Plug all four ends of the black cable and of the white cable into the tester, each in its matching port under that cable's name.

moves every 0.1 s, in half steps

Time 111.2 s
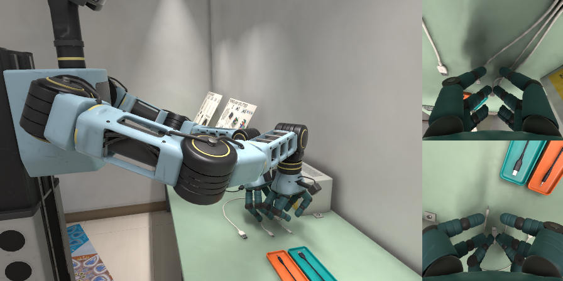C515 R548598412500600500415500448020t519482609i519518609m481518609r481482609e496541356 L537602425524591466581500558020t519518631i519482631m481491629r481508629e464552492

R530532478500532500500 L484488530500468500500
R523538483500528500500 L479482541500452500500
R513528489498520499500 L476478551501440503500
L477476554501434503500
L479476555501432503500
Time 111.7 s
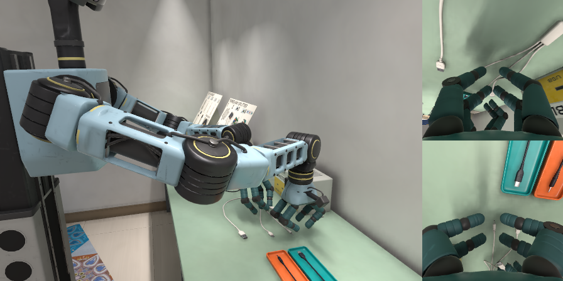C515 R553604409499600500407499463020t519482609i519518609m481518609r481482609e496542358 L534599433533591475559501580020t519518631i519482631m481491629r481508629e461555500

R497500501501500498500 L483478555501432503500
R497500501 L491484557501432503500
L503494561503432504500
L515502568503432504500
L525508571503432504500
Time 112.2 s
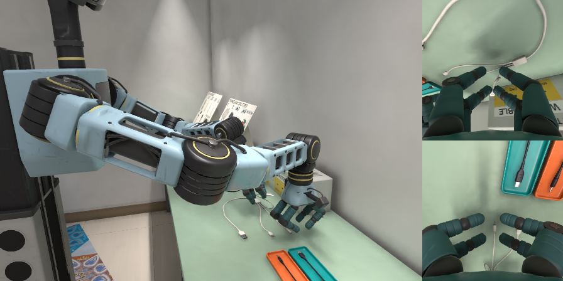C515 R553604408500600500407500463020t519482609i519518609m481518609r481482609e495542358 L534597445539592493516501599020t519518631i519482631m481491629r481508629e459556503

L527510570501434503500
L529512564501438503500
L531514551502452501500
L533522539502470501500
L528520524
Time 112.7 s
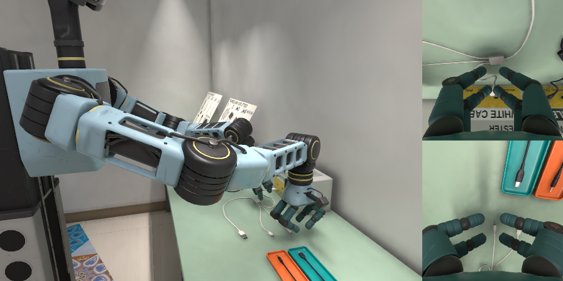C515 R553604409500600500407500463020t519482609i519518609m481518609r481482609e495542358 L540600458537593508478500598020t519518631i519482631m481491629r481508629e460555501

L518514512
hold
hold
hold
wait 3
L500496504503502495500
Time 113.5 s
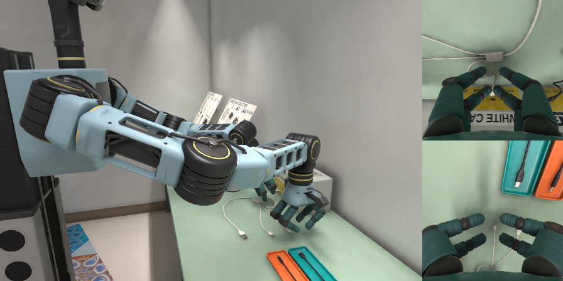C515 R553604408500600500407500463020t519482609i519518609m481518609r481482609e495542358 L543602459537593509476500597020t519518631i519482631m481491629r481508629e461555499

L502494505502504492500
L505494507502504492500
L506496506
L504498505501502498500
hold
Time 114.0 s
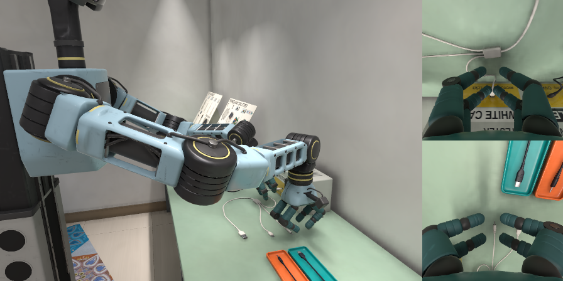C515 R553604409500600500407500463020t519482609i519518609m481518609r481482609e495542358 L544601460540591509478500597020t519518631i519482631m481491629r481508629e460555501

hold
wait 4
L500500500
hold
L503498499
L503498502
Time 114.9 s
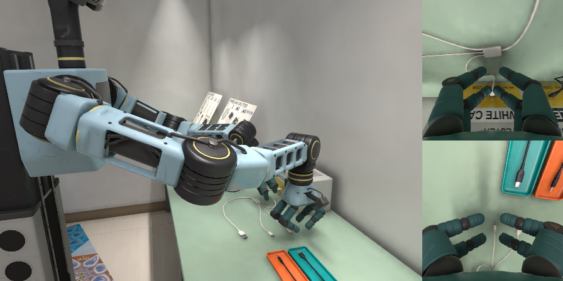C515 R553604409500600500407500463020t519482609i519518609m481518609r481482609e495542358 L545601460540591510478499598020t519518631i519482631m481491629r481508629e461555500

L507498504
L508500507
L509500505
L509500505
L511500504
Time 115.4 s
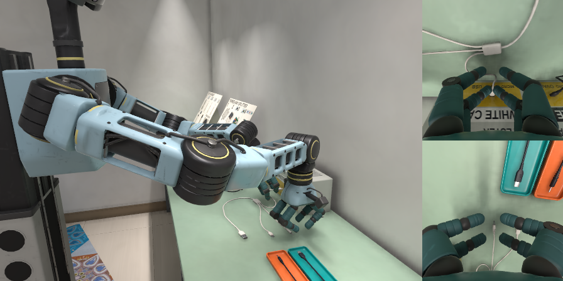C515 R553604408500600500407500463020t519482609i519518609m481518609r481482609e495542358 L546601461540591509478499598020t519518631i519482631m481491629r481508629e461554500

L513500505
L516498504
L515498506
L515498506
hold
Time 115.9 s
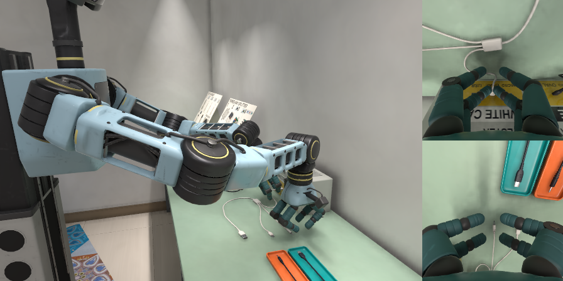C515 R553604408500600500407500463020t519482609i519518609m481518609r481482609e495542358 L547601461540591509478499598020t519518631i519482631m481491628r481508628e462553498

hold
hold
hold
L503500502
L497498501
L496498500
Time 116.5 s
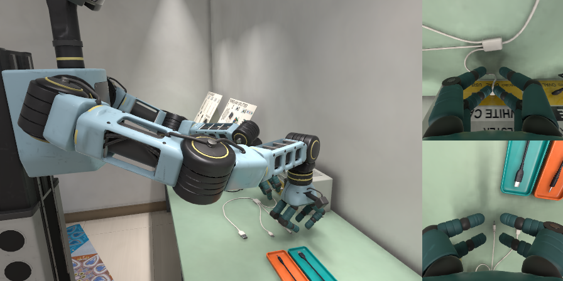C515 R553604409500600500407500463020t519482609i519518609m481518609r481482609e495542358 L547601461540591510478499598020t519518631i519482631m481492628r481508628e462553499

L494498499
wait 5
L496498500
hold
hold
hold
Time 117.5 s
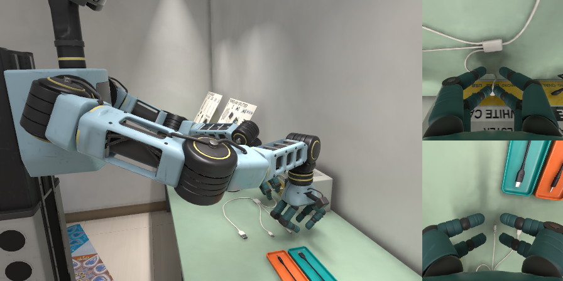C515 R553604409500600500407500463020t519482609i519518609m481518609r481482609e495542358 L547601461540591510478499598020t519518631i519482631m481492628r481508628e462554499

Lt500502500i500498500m500486503r500514503
Lm500483503r500517503
Lm500482503r500518503
Lm500493501r500507501
L497490501m500501500r500499500
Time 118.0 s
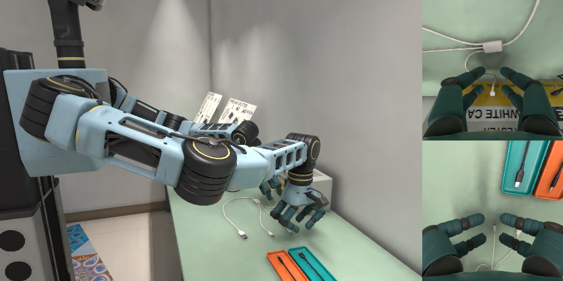C515 R553604408500600500407500463020t519482609i519518609m481518609r481482609e495542358 L546601461540591510478499598024t519520631i519480631m481476631r481524631e461554499

L493476501
L488464505500510500500m500503500
L487460511500528500500r500498500
R495508502 L485462519500544500500
R490528506 L484464521500554500500
